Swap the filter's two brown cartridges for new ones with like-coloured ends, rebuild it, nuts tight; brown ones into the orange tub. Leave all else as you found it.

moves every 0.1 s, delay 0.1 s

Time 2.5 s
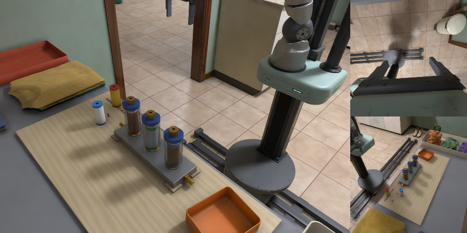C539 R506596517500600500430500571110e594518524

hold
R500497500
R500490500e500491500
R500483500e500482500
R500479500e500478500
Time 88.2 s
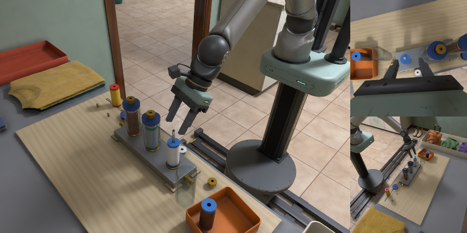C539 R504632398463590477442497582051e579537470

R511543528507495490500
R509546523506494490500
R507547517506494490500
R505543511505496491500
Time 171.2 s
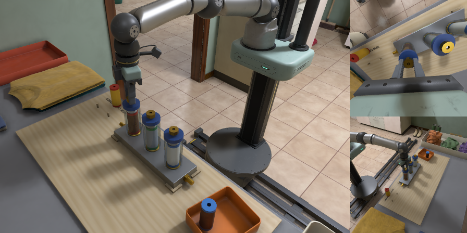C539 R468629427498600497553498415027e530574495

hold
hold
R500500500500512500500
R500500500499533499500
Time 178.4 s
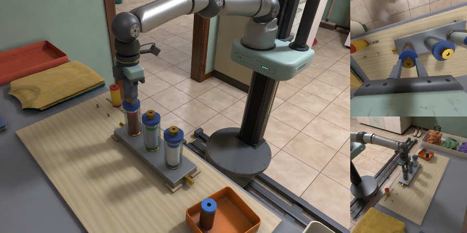C539 R468629427497600497557499418035e530573495

R500500500500512499500
R500500500499533499500
R500500500499548499500
R500499501499553499500
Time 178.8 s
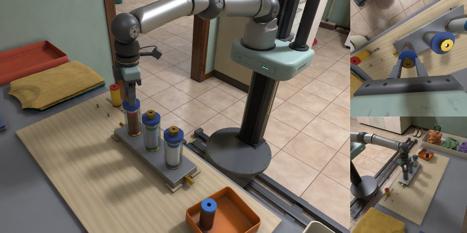C539 R468629427498600498517498402035e531574494

R501501500499553499500
R500500500499552499500
R500499500498553499500
R500501499498553499500
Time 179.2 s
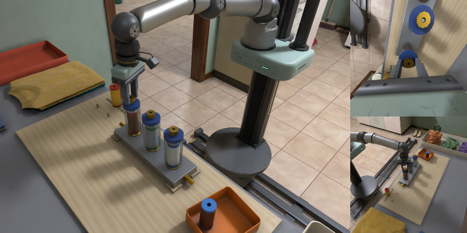C539 R468629427497600498441496419035e531573494

R500500500499553499500
R500500500499553498500
R500500500499553498500
R500500501499553499500
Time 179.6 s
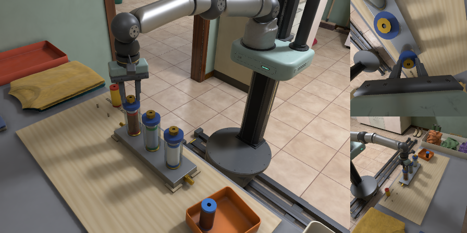C539 R468629427498600498401498487035e532575493

R501500500499552499500
R501499500498553499500
R500501500499553499500
R500500500499553499500
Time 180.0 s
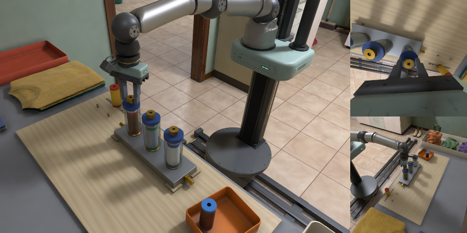C539 R468629427498600498428500569035e533573492

R500500500498553499500e497498502
R500500501498553499500
R499499501498552499500
R500499499499552499500
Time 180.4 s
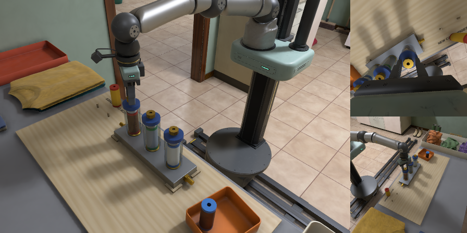C539 R468629427497600498490502599035e532572493

R500500499499553498500
R500501500498553499500
R500500500498553499500
R500499500499553499500
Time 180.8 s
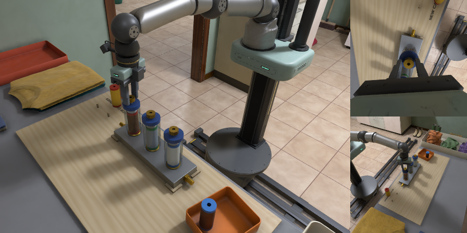C539 R468629427497600497565504576035e533572492

R500501499499553498500
R500500500498553499500
R500499501498553499500
R500500500499552499500
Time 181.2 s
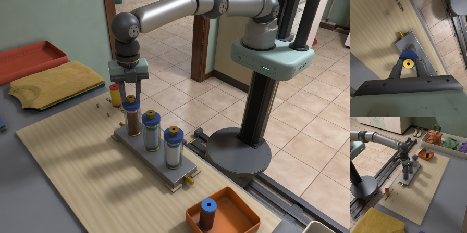C539 R468629427498600497600503506035e534572492

R500501499499541499500
R500500500499520500500
hold
hold
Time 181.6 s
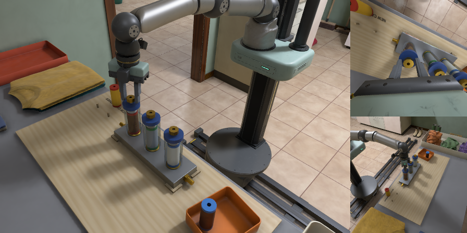C539 R468629427497600497595502469035e534571492

hold
hold
R500500500500500500481
hold
hold
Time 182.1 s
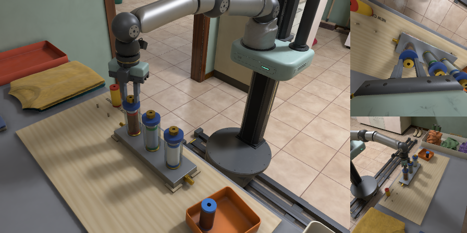C539 R468629427497600497595502469026e534571492

hold
R500500500501496500500
R500500500501477500500
R500500500501457501500
